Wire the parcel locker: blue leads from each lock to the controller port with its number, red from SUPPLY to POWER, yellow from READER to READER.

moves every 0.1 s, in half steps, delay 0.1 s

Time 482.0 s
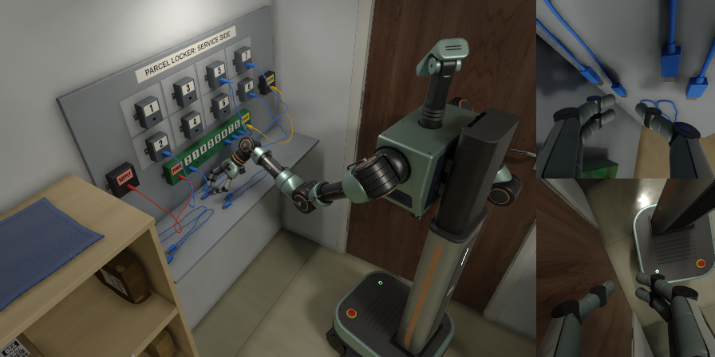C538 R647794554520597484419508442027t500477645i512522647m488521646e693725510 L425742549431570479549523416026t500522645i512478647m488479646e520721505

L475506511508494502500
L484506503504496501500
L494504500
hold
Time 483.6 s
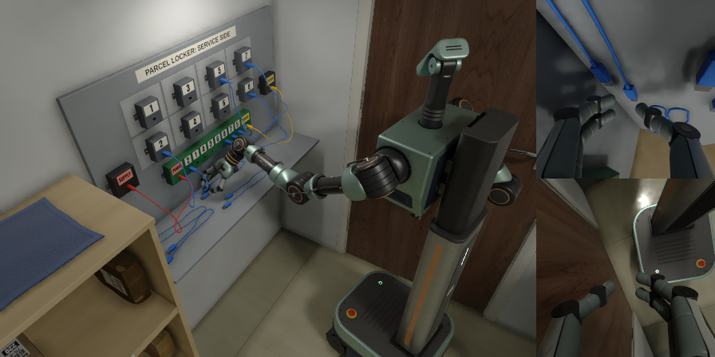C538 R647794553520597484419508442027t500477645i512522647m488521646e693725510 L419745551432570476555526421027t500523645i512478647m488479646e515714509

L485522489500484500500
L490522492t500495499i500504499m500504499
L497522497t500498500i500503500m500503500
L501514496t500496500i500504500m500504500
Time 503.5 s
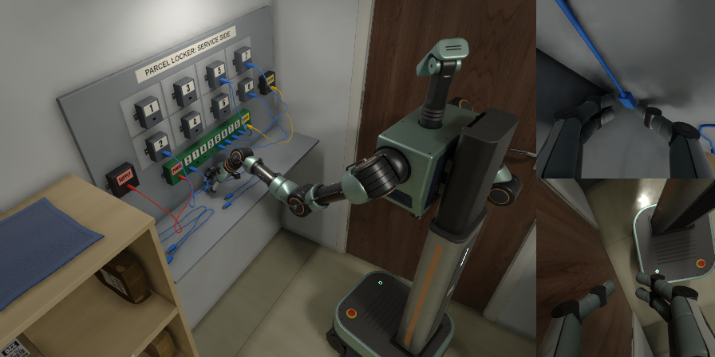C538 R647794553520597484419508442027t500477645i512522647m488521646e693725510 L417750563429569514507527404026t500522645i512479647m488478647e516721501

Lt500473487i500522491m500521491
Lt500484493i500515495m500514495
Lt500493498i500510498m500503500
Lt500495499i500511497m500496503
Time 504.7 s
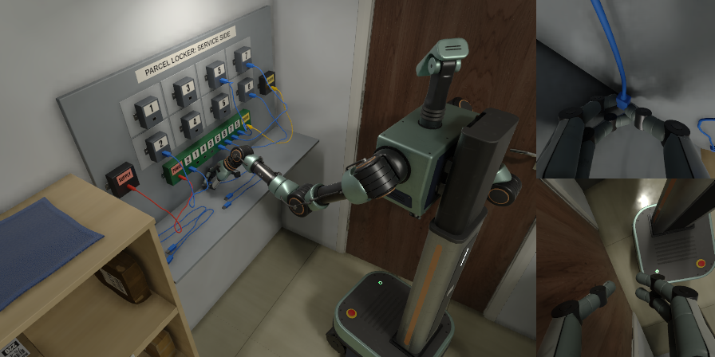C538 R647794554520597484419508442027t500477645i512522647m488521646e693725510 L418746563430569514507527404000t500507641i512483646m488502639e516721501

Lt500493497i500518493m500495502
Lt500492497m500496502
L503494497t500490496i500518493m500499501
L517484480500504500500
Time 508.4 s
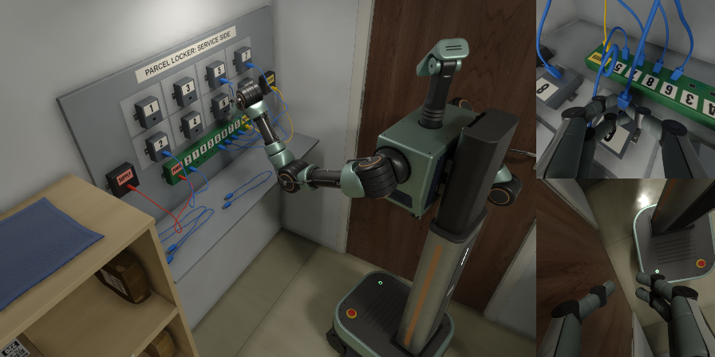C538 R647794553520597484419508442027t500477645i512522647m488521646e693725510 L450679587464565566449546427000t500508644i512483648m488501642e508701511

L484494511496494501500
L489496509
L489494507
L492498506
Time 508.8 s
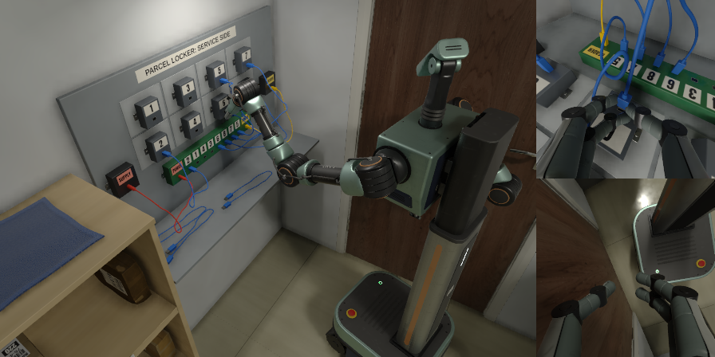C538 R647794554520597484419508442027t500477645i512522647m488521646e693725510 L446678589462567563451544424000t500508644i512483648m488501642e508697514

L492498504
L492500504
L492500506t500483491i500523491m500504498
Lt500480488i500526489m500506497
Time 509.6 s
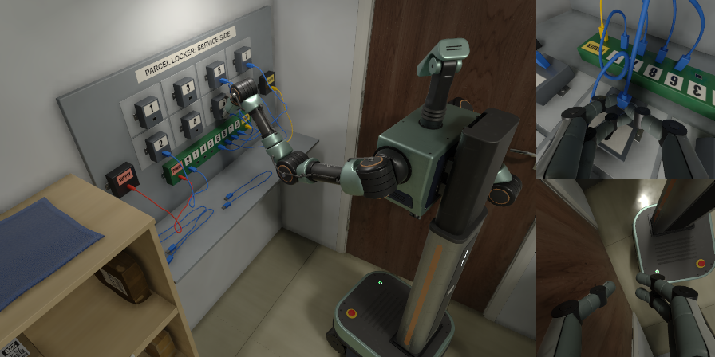C538 R647794553520597484419508442027t500477645i512522647m488521646e693725510 L444678591462567563451543424000t500507643i512483648m488503641e507695514

Lm500512493
hold
L494502504
L491502508
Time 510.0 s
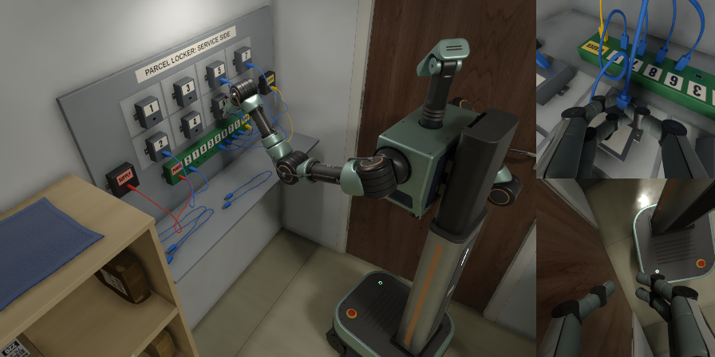C538 R647794553520597484419508442027t500477645i512522647m488521646e693725510 L444678591462567563451543424000t500507643i512483648m488504640e507695514

L489504509
L486506510
L483506513
L480508515
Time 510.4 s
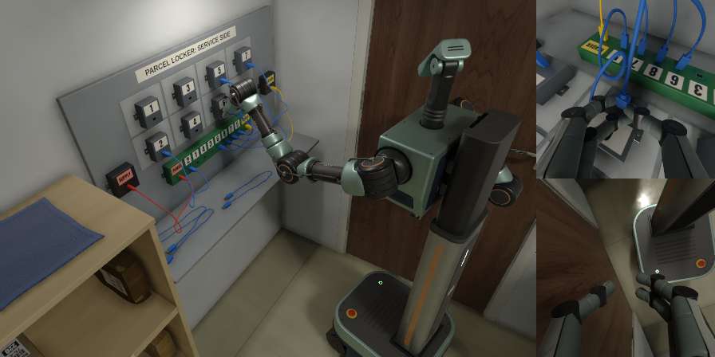C538 R647794553520597484419507442027t500477645i512522647m488521646e693725510 L444679591462567563451543424000t500506642i512483648m488504640e507694514

L478508516
L475510517
hold
hold
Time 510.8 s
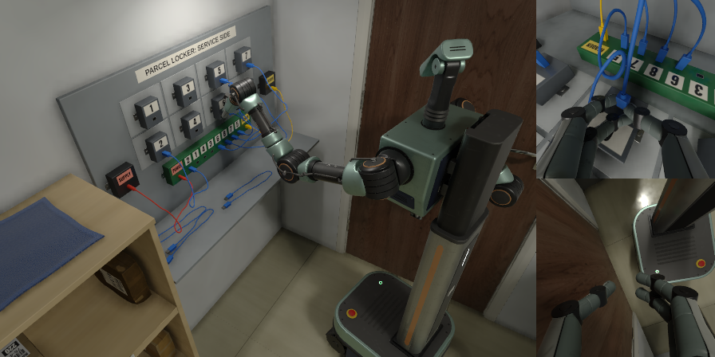C538 R648794553520597485419507442027t500477645i512522647m488521646e693725510 L444679591462568563451544424000t500506642i512483648m488504640e507693514

hold
L478512516
L478514516
L480516517
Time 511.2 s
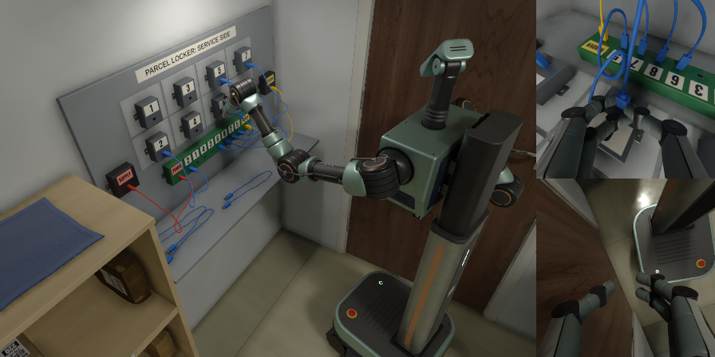C538 R648794553520597485419507442027t500477645i512522647m488521646e693725510 L444679591462567563451544424000t500506642i512483648m488504639e507693514

hold
L479516514
L477514513
L479512514
L480510517
L479512518
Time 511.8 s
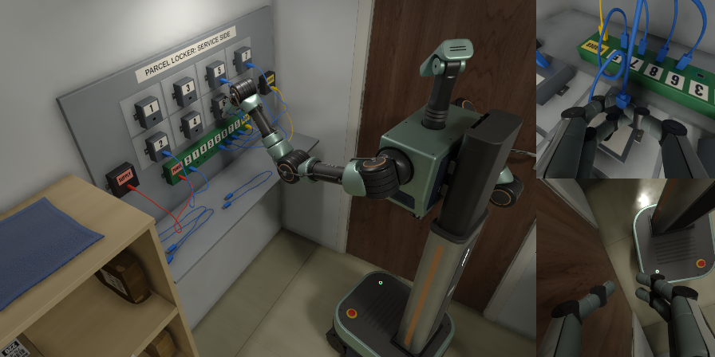C538 R648794553520597485419507442027t500477645i512522647m488521646e693725510 L444679591462567564451544425000t500506642i512483648m488504639e506694514

L481514519
L480514517
hold
hold
L490506505
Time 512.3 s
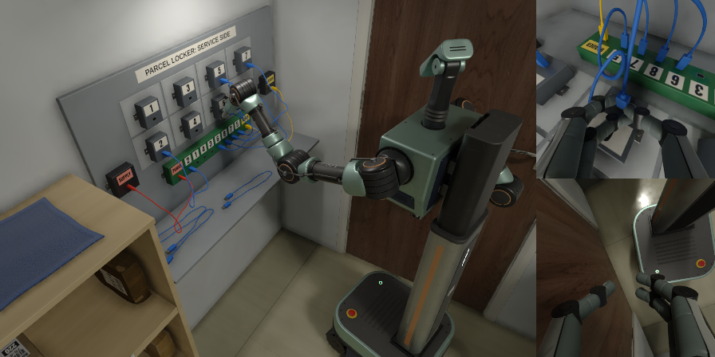C538 R647794553520597485419507442027t500477645i512522647m488521646e693725510 L444679591462567563451544424000t500506642i512483648m488504639e507694514

L499500497t500473481i500534483m500510494
L501498496t500481488i500527487m500503498
Lt500499499i500511495m500489504
Lt500513503i500500498m500479506
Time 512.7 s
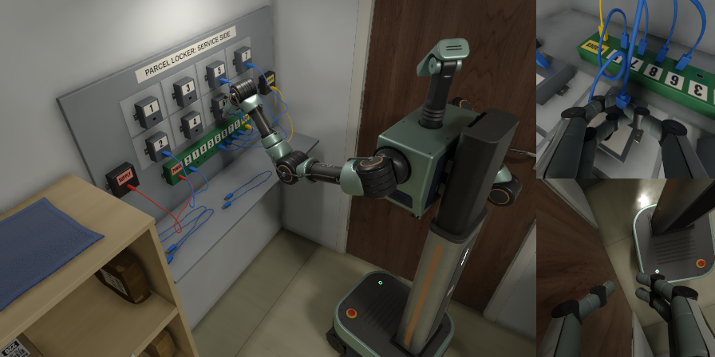C538 R647794554520597484419508442027t500477645i512522647m488521646e693725510 L444679591462567563451544424000t500506642i512482648m488503640e507695514

Lt500515503i500499498m500479506
Lt500515503i500498499m500481506
Lt500507501m500483505
Lt500501500i500500499m500483505
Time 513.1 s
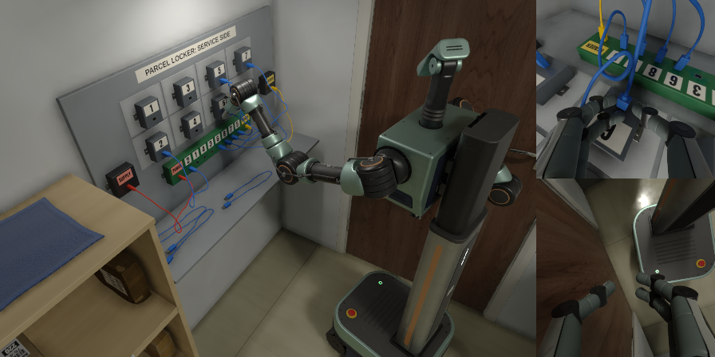C538 R647794553520597484419508442027t500477645i512522647m488521646e693725510 L444679591462567563451543424016t500519645i512481647m488491643e507695514

L499498502m500482505
L502498501500492500500m500482505
L506500500498484499500m500483505
L511500499498474499500m500485504
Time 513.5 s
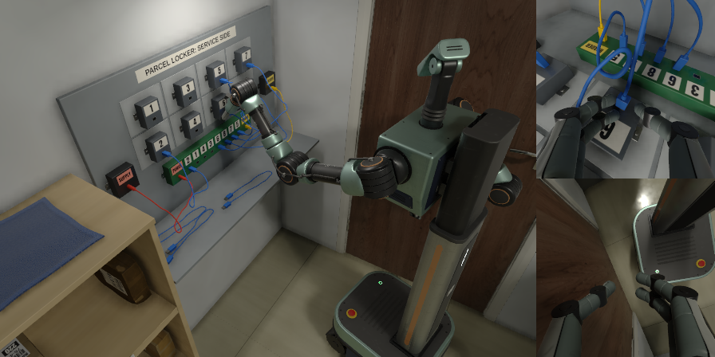C538 R647794553520597484419508442027t500477645i512522647m488521646e693725510 L444678590461567563453543423022t500521645i512479646m488483645e507695514

L515500499498468499500i500502500
L517500499498466499500
L518500497498466499500m500495501
L518500495498466499500m500500501
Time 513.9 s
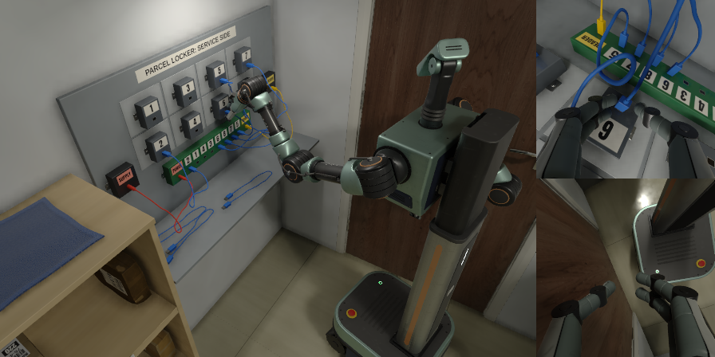C538 R647794553520597484419508442027t500477645i512522647m488521646e693725510 L446679590449568553469543415027t500521645i512481646m488472648e513697519

L519500494498466499500m500507499
L516498495498472499500m500510498
L512498495497478501500m500509497
Lm500506498
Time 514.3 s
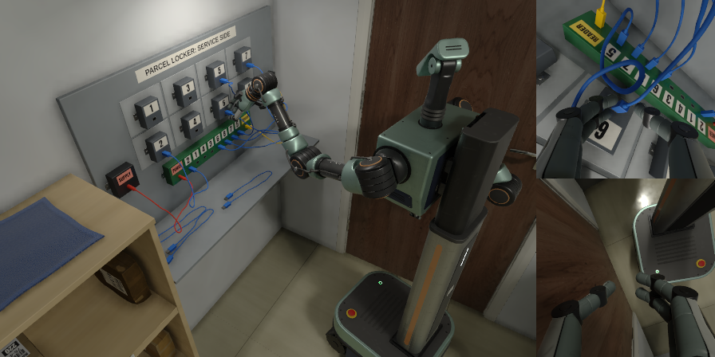C538 R647794554520597484419508442027t500477645i512522647m488521646e693725510 L450679589440569539489542410025t500521645i512481646m488475648e520697524

hold
hold
Lt500496500i500504500m500504500
Lm500504500
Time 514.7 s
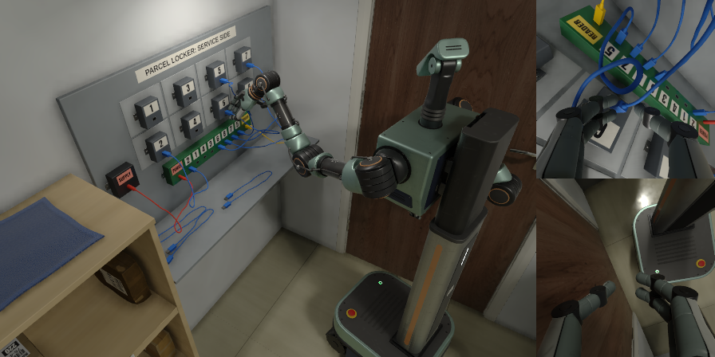C538 R647794553520597484419507442027t500477645i512522647m488521646e693725510 L450679588437569536493541409022t500521645i512481646m488481646e522696526

Lt500496500m500504500
Lt500496500i500504500m500504500
Lt500496500i500504500m500504500
Lt500496500m500504500
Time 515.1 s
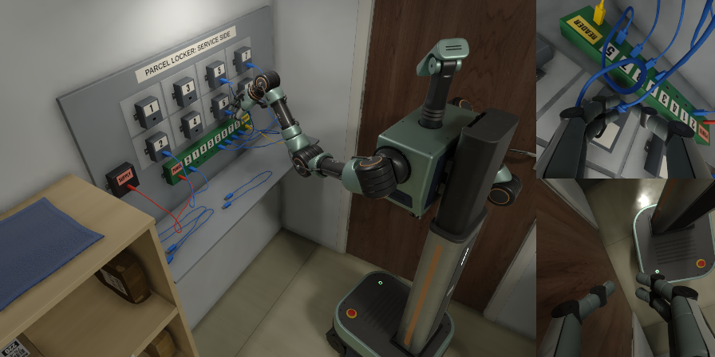C538 R647794553520597484419507442027t500477645i512522647m488521646e693725510 L450679588437569536493541409014t500516645i512485646m488485646e522696526

Lt500496500i500504500m500505500
Lt500496500i500504500m500505500
Lt500495500i500504500m500505500
Lt500495500i500504501m500506500
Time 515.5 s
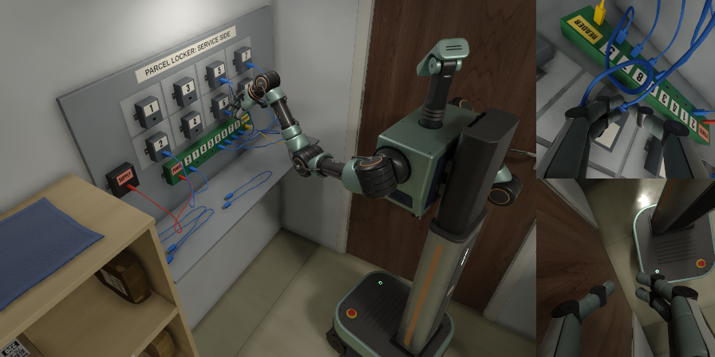C538 R647794553520597484419507442027t500477645i512522647m488521646e693725510 L450679588437569536493541409005t500512646i512491646m488488647e522696526

Lt500500499i500499500m500507499
Lt500500499m500508499
Li500499499m500509498
Lm500508499
Lm500509498
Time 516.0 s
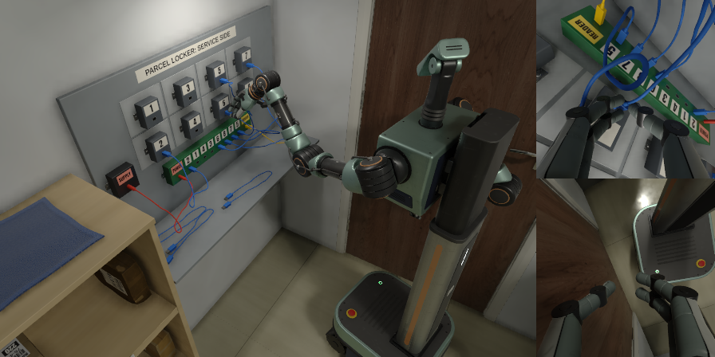C538 R647794554520597484419507442027t500477645i512522647m488521646e693725510 L450679588437569536493541409004t500512646i512490646m488491648e522696526

Lt500498499m500504498
Lt500485493i500511496m500514493
Lt500473485i500521490m500524487
Lt500472483i500522489m500525486
Li500523488
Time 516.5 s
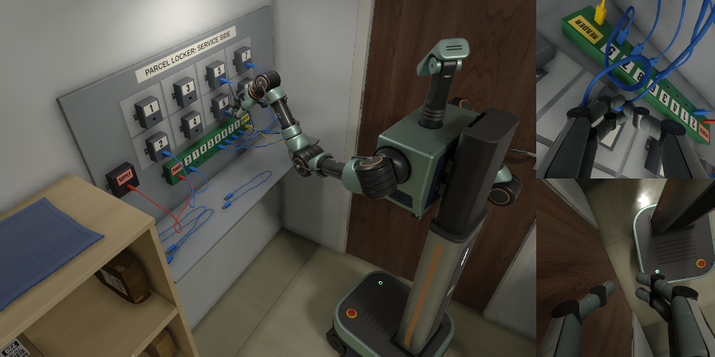C538 R647794554520597484419507442027t500477645i512522647m488521646e693725510 L450679588437569536493541409000t500505643i512491646m488500645e522696526

Lt500476484i500524487m500520488
Lt500475483
Li500525486
Lt500474483i500526486m500519488
Lt500474482i500526485
Lt500473481i500527485m500520487
Li500528484
L496502499t500472480m500520486
L491504503
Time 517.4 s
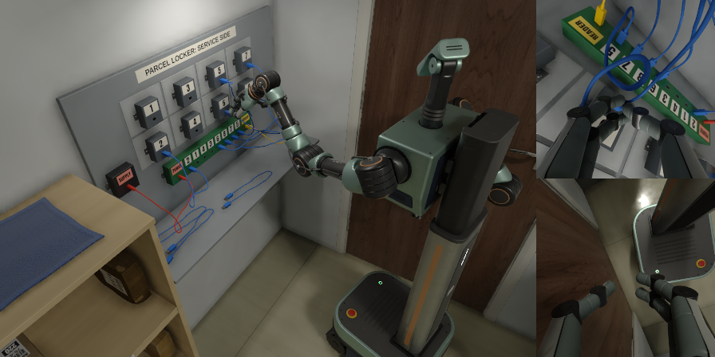C538 R647794553520597484419507442027t500477645i512522647m488521646e693725510 L450679588437569536493541409000t500505643i512491646m488503644e521696526

L488504505
L485502506500498500500
L484500505
L484498505m500520487
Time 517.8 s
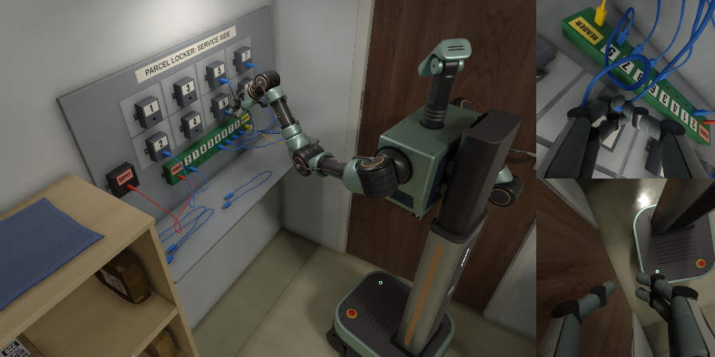C538 R647794553520597484419507442027t500477645i512522647m488521646e693725510 L450679589438570536493541409000t500505643i512492646m488503643e521695526

L481496506
L476498509
L474500508
L474504508
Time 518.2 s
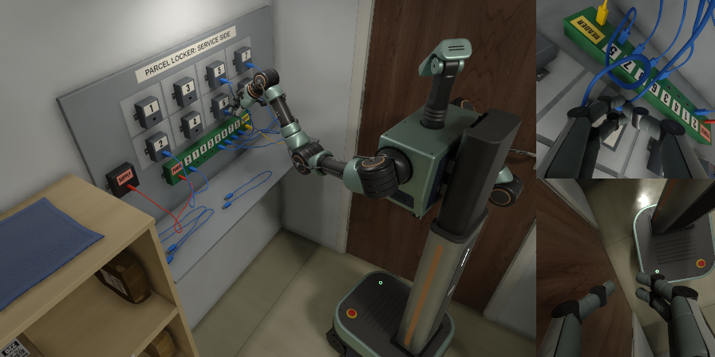C538 R647794553520597484419507442027t500477645i512522647m488521646e693725510 L449678590438570536493540409000t500504643i512491647m488503644e520694526

L477506507
hold
L476508509
hold
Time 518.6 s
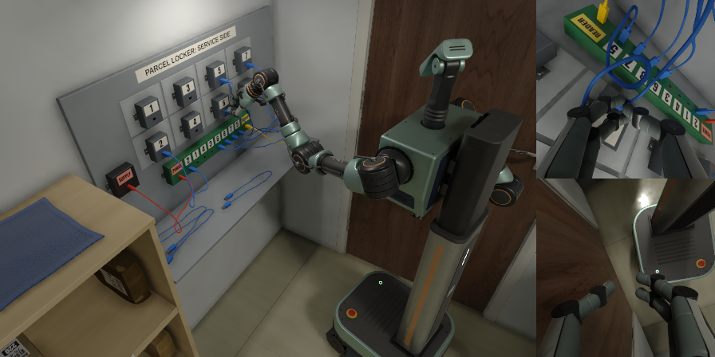C538 R648794553520597484419507442027t500477645i512522647m488521646e693725510 L449678590438570536493540409000t500505643i512491647m488503644e520693526

hold
hold
L487502502500500500500t500476483i500524486m500516489
L497500495t500491494i500510494m500500497
L502498494t500511501i500494499m500482502
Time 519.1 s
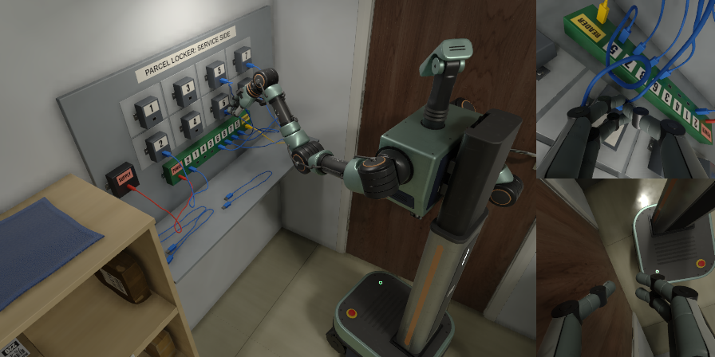C538 R647794553520597484419507442027t500477645i512522647m488521646e693725510 L449678590439570536493540409000t500505642i512491647m488503644e520693526

L502498494t500518503i500488500m500478503
L504496493t500521504i500486501m500480503
Li500487501
L508494494t500505501i500495500
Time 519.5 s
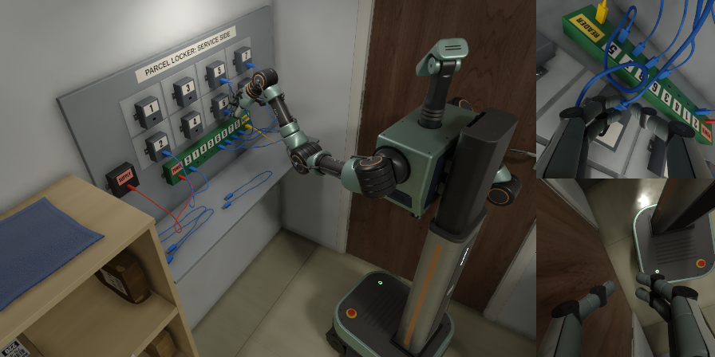C538 R647794554520597484419508442027t500477645i512522647m488521646e693725510 L449678589438570535493540409018t500518644i512482646m488484646e520694526

L509492490i500499500
L512484470t500498500i500501500
L511478447
L504486417501498498500i500501500
